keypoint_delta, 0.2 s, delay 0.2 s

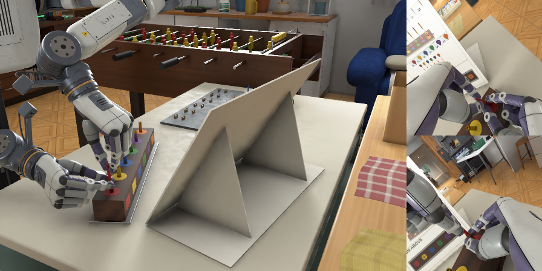R -186 376 643, 95 27 18, 19 0 -98, 0, tips 16 37 124, 16 54 126, 6 45 63, -10 43 56, -22 42 51. L -178 339 648, 1 100 0, -89 1 46, 0, tips 15 -38 124, 17 -54 125, 7 -44 66, -10 -42 58, -21 -41 53. Base. Camera 448, 0 40 92, 100 0 0

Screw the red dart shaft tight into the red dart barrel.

R501500501499500500499500500t501511496i502489496m500500500r500500500l500500500 L501500500511501509486501489t501494498i500507498m500500500r500500501l500500500
